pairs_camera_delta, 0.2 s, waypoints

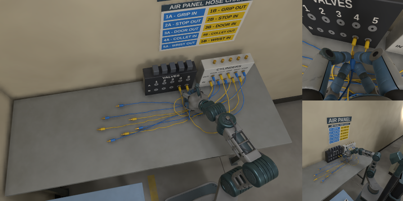R 202 -23 1250, -31 -28 91, 84 37 40, 17, tips 0 -17 157, 17 0 158, 0 18 158, -18 0 158. Base. Camera 1226, 1 -45 -89

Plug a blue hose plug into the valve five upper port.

position x=+14 y=-43 z=+12 rotation rx=+0.4 ry=+4.1 rz=+8.0 grip=-15 thumb thumb_x=+0 thumb_y=+0 thumb_z=+0 index index_x=+0 index_y=+0 index_z=+0 middle middle_x=+0 middle_y=-13 middle_z=-6 ring ring_x=+13 ring_y=+0 ring_z=-6 | base forward=+0 left=+0 turn_left=+0.0
